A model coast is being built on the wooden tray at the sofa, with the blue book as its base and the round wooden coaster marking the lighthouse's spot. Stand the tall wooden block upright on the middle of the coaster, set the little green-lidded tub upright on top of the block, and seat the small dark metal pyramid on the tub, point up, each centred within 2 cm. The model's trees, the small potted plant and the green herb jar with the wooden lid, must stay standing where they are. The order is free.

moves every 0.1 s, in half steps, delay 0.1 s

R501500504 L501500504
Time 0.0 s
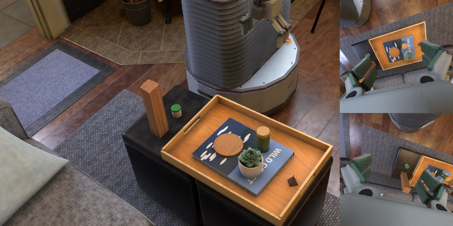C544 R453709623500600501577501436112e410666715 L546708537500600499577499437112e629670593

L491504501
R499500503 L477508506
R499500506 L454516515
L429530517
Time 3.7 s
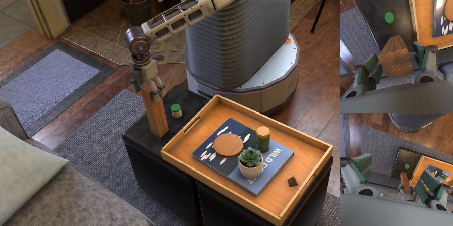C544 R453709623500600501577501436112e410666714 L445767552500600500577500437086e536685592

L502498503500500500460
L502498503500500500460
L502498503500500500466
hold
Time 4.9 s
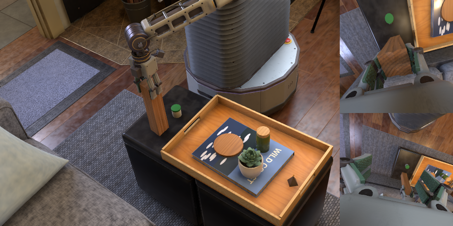C544 R453710623500600501577501436112e410666714 L446761551500600500577500437054e538682591

L570438471e551476479
L584456464e562484477
L589470460e565492477
L594482460e565500477
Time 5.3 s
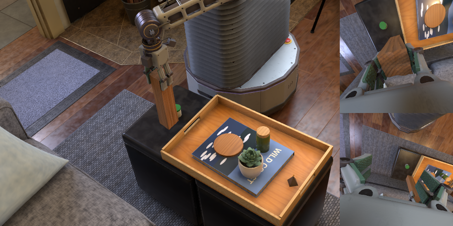C544 R453710623500600501577501436112e410666714 L460748545500600500577500437054e552673586

L594488460e564506480
R499500503 L594496460e561514482
L594502460e556516486
L592506461e553518488
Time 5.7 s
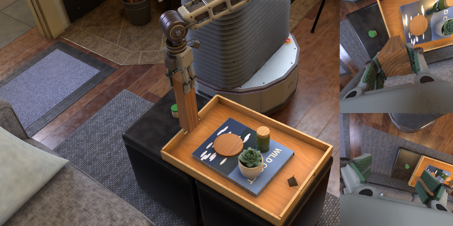C544 R453709623500600501577501436112e410666714 L480746535500600500577500437054e570670582

L589508460e554534487
L589514460e551544486
L584520464500500500500e545538491
L568522472e527528493
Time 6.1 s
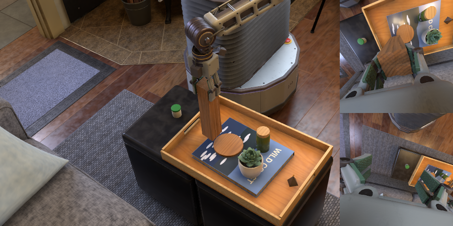C544 R453709623500600501577501436112e410666714 L500749525500600500577500437054e586674579

L548524481
L526522492
L510520500
L501510504
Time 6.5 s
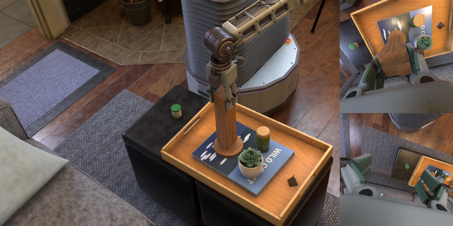C544 R453709623500600501577501436112e410666714 L511754520500600500577500437054e593677579

hold
hold
hold
hold
hold
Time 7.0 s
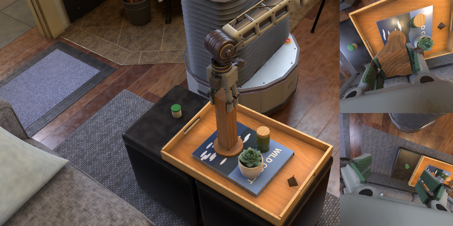C544 R453709623500600501577501436112e410666714 L511756520500600500577500437054e593678579

hold
L500494507
hold
hold
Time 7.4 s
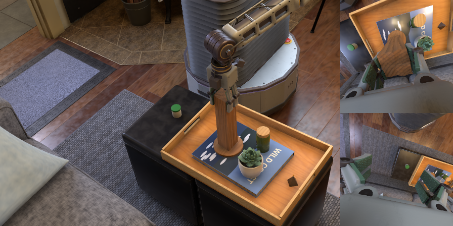C544 R453709622500600501577501436112e410666714 L511756520500600500577500437054e593678579

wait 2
L501498502
L501502502
L501504504
L501504504
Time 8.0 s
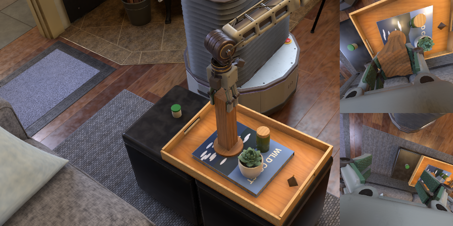C544 R453709623500600501577501436112e410666714 L511757520500600500577500437054e593678579

L501504504
L499504503
L501496504
hold
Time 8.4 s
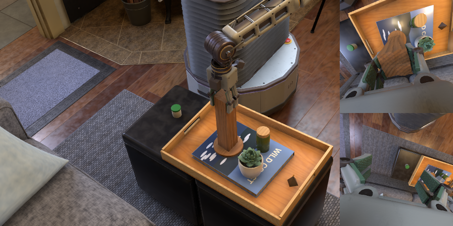C544 R453709623500600501577501436112e410666714 L511758520500600500577500437054e593678579

hold
hold
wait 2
L499498503500500500526
hold
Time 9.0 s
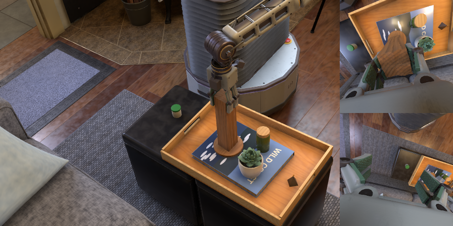C544 R453709623500600501577501436112e410666714 L511758520500600500577500437054e593678579

hold
hold
hold
hold
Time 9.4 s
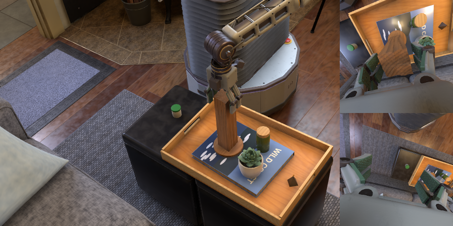C544 R453709623500600501577501436112e410666714 L511757520500600500577500437080e593678579

hold
L502496503
L502484503
L501468504
L496446508
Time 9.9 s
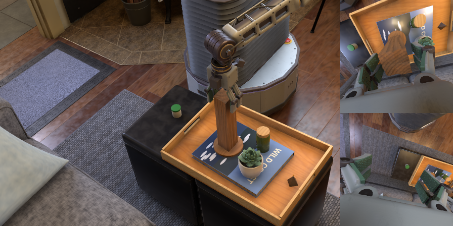C544 R453709623500600501577501436112e410666714 L512755520500600500577500437080e594678579

L489432515500498500486
L468442539500496500500e474484501
L449460560499496498500e461484500
L435482574499494498500e454494497
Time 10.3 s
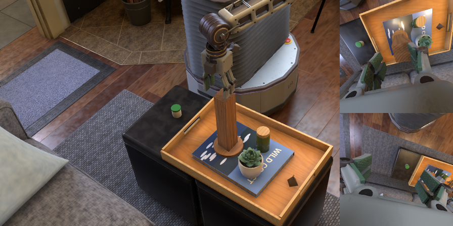C544 R453709623500600501577501436112e410666714 L507743526499600500579500438066e594674580

L429502581500492500500e449500496
L431520579502492499500e447504498
L431530577500492500500e442510497
L433542575501492502500e442516497
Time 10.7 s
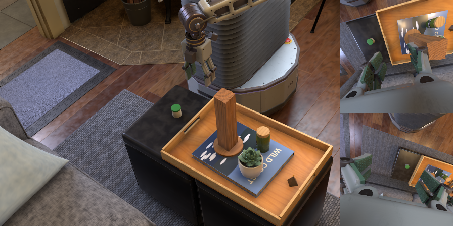C544 R453709623500600501577501436112e410666714 L493744540500600499581499442066e586670580

L436550573501492502500
L440556568500492500500
L443566566500492500500
L446574559501492502500e437536500
